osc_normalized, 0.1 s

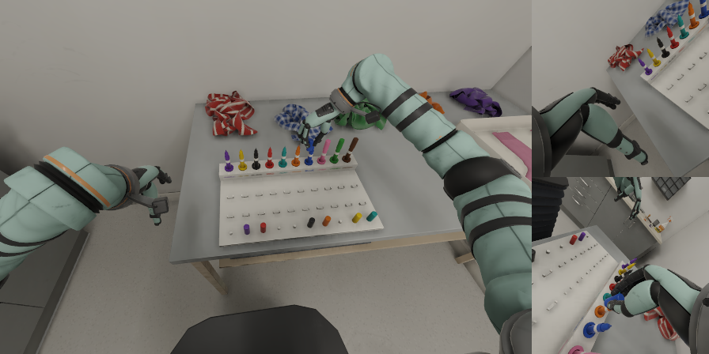R 556 -197 157, -1 1 -100, 3 100 1, 8, tips 14 29 105, 20 48 105, 5 51 105. L 400 170 177, 0 0 -100, -100 0 0, 81, tips 13 10 103, 18 -89 104, 3 -90 105. Base. Camera 152 -11 539, 61 -9 -79, -13 -99 2

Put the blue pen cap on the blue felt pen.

[0.046, -0.033, 0.001, 0.000, 0.000, 0.000, 1.00, 0.000, 0.000, 0.000, 0.000, 0.000, 0.000, 0.000, 0.000, 0.000, 0.000, 0.000, 0.000, 0.000, 0.000, 0.000, -1.00, 0.000, 0.000, 0.000, 0.000, 0.000, 0.000, 0.000, 0.000, 0.000, 0.000, 0.000, 0.000]
